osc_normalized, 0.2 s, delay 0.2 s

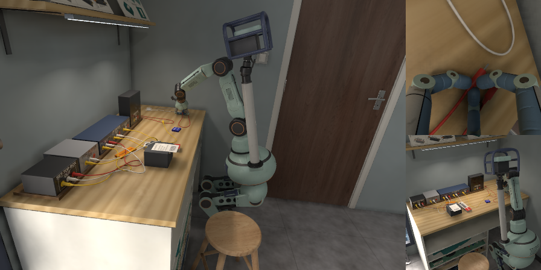R 396 -283 6, -2 -56 -83, -88 -38 28, 8, tips 0 -12 133, 12 7 132, -9 6 133. Base. Camera 155 1435 569, 4 -92 -39, -99 -7 7

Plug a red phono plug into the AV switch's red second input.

[0.007, 0.012, 0.087, 0.000, 0.000, 0.000, 1.00, 0.000, 0.000, 0.000, -0.012, -0.003, -0.005, 0.014, -0.007, -0.005, 0.000, 0.000, 0.000]
